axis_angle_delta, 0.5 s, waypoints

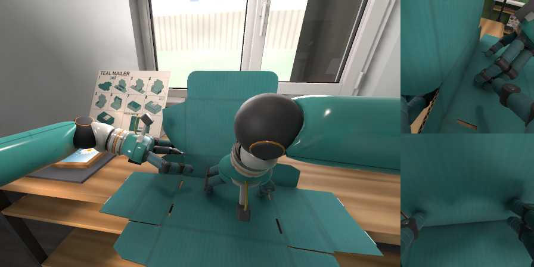R 485 -30 802, 50 4 -86, 1 100 5, 101, tips 0 -60 145, 12 58 147, -12 58 147. L 513 93 849, 18 -92 -34, -96 -23 13, 57, tips 0 39 146, 12 -34 146, -12 -36 146. Base. Head 8 24. Camera 198 13 1066, 91 13 -40, 14 -99 0

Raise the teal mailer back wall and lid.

right position: -0.1 -0.1 -1.2; rotation: -0.37 0.90 0.23 0.6; gripper: 8.6; thumb: 0.0 0.5 0.2; index: 0.0 0.2 0.1; middle: 0.0 0.1 0.0
left position: -1.7 -0.9 -3.3; rotation: 0.49 -0.84 0.25 26.2; gripper: 5.5; thumb: 0.0 0.0 0.0; index: 0.0 -0.1 0.1; middle: 0.0 0.5 0.0
base: 0.0 0.0 0.0
head: -0.2 -0.1
